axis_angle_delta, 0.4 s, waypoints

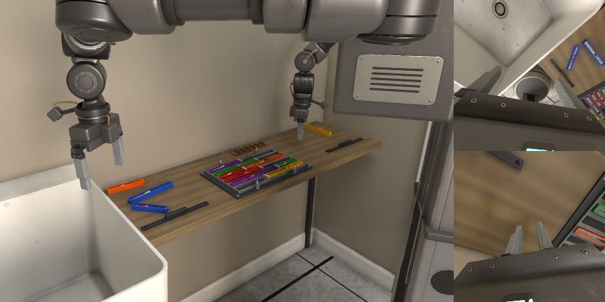R 285 -603 53, 0 0 -100, -5 100 0, 28. L 608 177 225, 0 0 -100, 0 -100 0, 110. Base. Camera 100 782 597, 31 -86 -41, -94 -33 -2

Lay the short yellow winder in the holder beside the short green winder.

right position: -5.5 -13.1 0.0; rotation: 0.00 0.00 -1.00 25.4
left position: 0.0 0.0 0.0
base: 0.0 0.0 0.0
